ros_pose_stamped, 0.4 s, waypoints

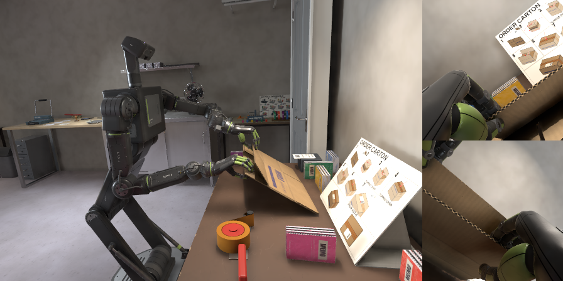R 547 -161 152, 84 2 -54, 54 7 84, 24, tips 15 27 125, 21 67 125, 4 66 126, -12 66 122, -28 68 109. L 574 9 212, 47 -2 -88, -88 3 -47, 0, tips 16 -35 122, 21 -47 124, 4 -46 124, -12 -46 121, -28 -49 109. Base. Camera 593 -1136 528, -19 95 -23, 98 18 -7
right_pose: {position: {x: 0.5469, y: -0.1609, z: 0.1524}, orientation: {x: 0.595, y: 0.644, z: 0.336, w: 0.344}}
right_gripper: {position: 0.0242}
right_thumb: {thumb_x: 0.0153, thumb_y: 0.0273, thumb_z: 0.1248}
right_index: {index_x: 0.0210, index_y: 0.0672, index_z: 0.1252}
right_middle: {middle_x: 0.0041, middle_y: 0.0659, middle_z: 0.1257}
right_ring: {ring_x: -0.0125, ring_y: 0.0658, ring_z: 0.1218}
right_little: {little_x: -0.0278, little_y: 0.0681, little_z: 0.1092}
left_pose: {position: {x: 0.5745, y: 0.0091, z: 0.2117}, orientation: {x: -0.673, y: 0.699, z: -0.175, w: 0.167}}
left_gripper: {position: 0.0000}
left_thumb: {thumb_x: 0.0162, thumb_y: -0.0346, thumb_z: 0.1224}
left_index: {index_x: 0.0205, index_y: -0.0468, index_z: 0.1242}
left_middle: {middle_x: 0.0044, middle_y: -0.0461, middle_z: 0.1242}
left_ring: {ring_x: -0.0121, ring_y: -0.0458, ring_z: 0.1214}
left_little: {little_x: -0.0276, little_y: -0.0489, little_z: 0.1092}
base: {forward: 0.0000, left: 0.0000, turn_left: 0.000}

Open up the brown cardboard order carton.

right_pose: {position: {x: 0.5468, y: -0.1611, z: 0.1524}, orientation: {x: 0.595, y: 0.645, z: 0.336, w: 0.344}}
right_gripper: {position: 0.0142}
right_thumb: {thumb_x: 0.0154, thumb_y: 0.0337, thumb_z: 0.1242}
right_index: {index_x: 0.0210, index_y: 0.0596, index_z: 0.1253}
right_middle: {middle_x: 0.0041, middle_y: 0.0655, middle_z: 0.1247}
right_ring: {ring_x: -0.0125, ring_y: 0.0600, ring_z: 0.1215}
right_little: {little_x: -0.0278, little_y: 0.0602, little_z: 0.1092}
left_pose: {position: {x: 0.5745, y: 0.0091, z: 0.2120}, orientation: {x: -0.673, y: 0.699, z: -0.176, w: 0.166}}
left_thumb: {thumb_x: 0.0198, thumb_y: -0.0702, thumb_z: 0.1034}
left_index: {index_x: 0.0183, index_y: -0.0240, index_z: 0.1103}
left_middle: {middle_x: 0.0055, middle_y: -0.0332, middle_z: 0.1155}
left_ring: {ring_x: -0.0122, ring_y: -0.0436, ring_z: 0.1209}
left_little: {little_x: -0.0278, little_y: -0.0489, little_z: 0.1092}
base: {forward: 0.0001, left: -0.0001, turn_left: 0.000}
